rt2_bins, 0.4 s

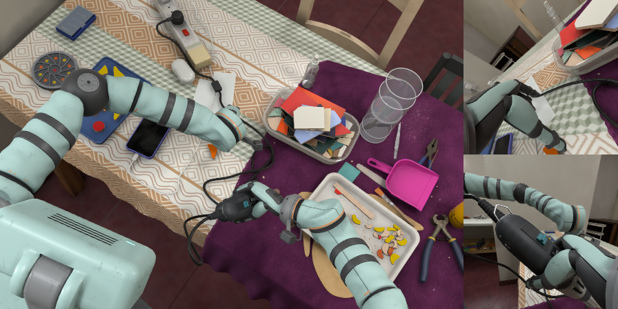R 454 -24 148, -59 47 -66, 44 87 23, 15, tips 9 14 106, 16 45 102, 4 36 94. L 641 127 42, 0 0 -100, -84 -54 0, 59, tips 13 10 103, 14 -88 104, 5 -36 62. Base. Camera 126 -202 1155, 38 23 -90, 63 -77 7

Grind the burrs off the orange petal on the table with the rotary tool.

0 128 128 128 128 128 128 254 128 128 128 128 128 128 128 128 128 120 129 127 128 128 94 148 128 114 129 128 138 129 128 128 128 128 128 128
